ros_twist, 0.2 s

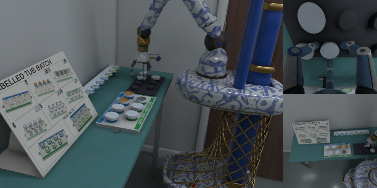R 429 -64 29, 0 0 -100, 55 84 0, 65, tips 0 -40 147, 35 20 147, -35 20 147. Base. Camera 192 1422 578, 14 -91 -40, -98 -18 6

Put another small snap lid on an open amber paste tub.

twist: {linear: {x: 0.001, y: -0.002, z: -0.010}, angular: {x: 0.00, y: 0.00, z: 0.00}}
gripper: {position: 0.055}
thumb: {thumb_x: 0.000, thumb_y: 0.010, thumb_z: 0.000}
index: {index_x: -0.010, index_y: -0.010, index_z: 0.000}
middle: {middle_x: 0.010, middle_y: -0.005, middle_z: 0.000}
cmd_vel: {linear: {x: 0.000, y: 0.000}, angular: {z: 0.00}}
